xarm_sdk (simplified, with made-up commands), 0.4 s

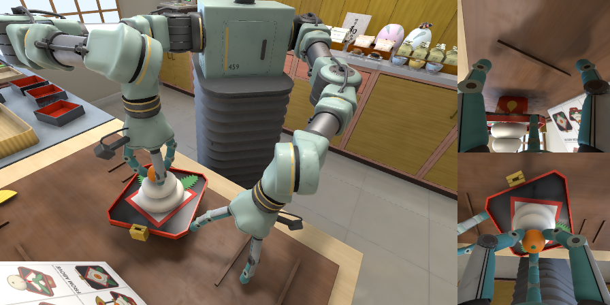R 450 -295 165, 0 0 -100, -96 -27 0, 34, tips 0 -25 146, 21 12 146, -22 13 146. L 573 -153 60, -12 -36 -93, 97 17 -19, 142, tips 0 82 147, 71 -41 147, -71 -40 147. Base. Camera 825 -236 515, -75 20 -63, 22 97 5
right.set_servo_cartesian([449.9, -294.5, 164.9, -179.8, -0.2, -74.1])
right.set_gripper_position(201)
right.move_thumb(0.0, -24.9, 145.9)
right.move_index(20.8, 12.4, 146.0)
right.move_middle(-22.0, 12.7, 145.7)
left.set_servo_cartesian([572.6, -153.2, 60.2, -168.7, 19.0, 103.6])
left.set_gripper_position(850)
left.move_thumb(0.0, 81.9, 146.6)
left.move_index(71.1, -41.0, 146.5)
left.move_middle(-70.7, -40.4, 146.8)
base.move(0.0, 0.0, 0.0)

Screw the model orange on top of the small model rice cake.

right.set_servo_cartesian([450.9, -294.1, 163.3, -179.8, -0.1, -61.0])
right.set_gripper_position(112)
right.move_thumb(0.0, -0.3, 134.1)
right.move_index(-7.8, -6.0, 127.1)
right.move_middle(8.1, -4.1, 126.9)
left.set_servo_cartesian([574.1, -149.0, 70.7, -168.6, 18.9, 103.1])
left.move_thumb(0.0, 82.0, 146.6)
left.move_middle(-72.7, -42.4, 145.8)
